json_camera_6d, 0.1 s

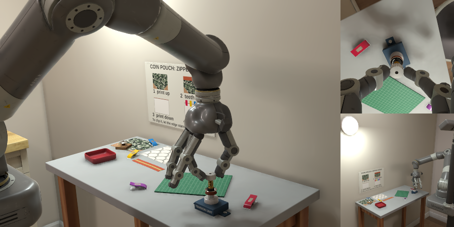R 98 140 1006, 5 97 23, -96 11 -26, 24, tips 0 -25 176, 30 103 173, 0 21 178, -30 95 176. Base. Camera 476, -6 -97 -23
{"arm": {"position": [0.098, 0.140, 1.006], "rotation": [0.280, 0.208, -0.937, -0.959, 0.111, -0.261], "gripper": 0.024, "thumb": [0.000, -0.025, 0.176], "index": [0.030, 0.103, 0.173], "middle": [0.000, 0.021, 0.178], "ring": [-0.030, 0.095, 0.176]}, "base": [0.000, 0.000, 0.000]}

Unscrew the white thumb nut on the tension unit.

{"arm": {"position": [0.098, 0.140, 1.006], "rotation": [-0.030, 0.234, -0.972, -0.998, 0.042, 0.041], "gripper": 0.031, "thumb": [0.000, -0.029, 0.176], "index": [0.030, 0.104, 0.173], "middle": [0.000, 0.026, 0.178], "ring": [-0.030, 0.097, 0.175]}, "base": [0.000, 0.000, 0.000]}
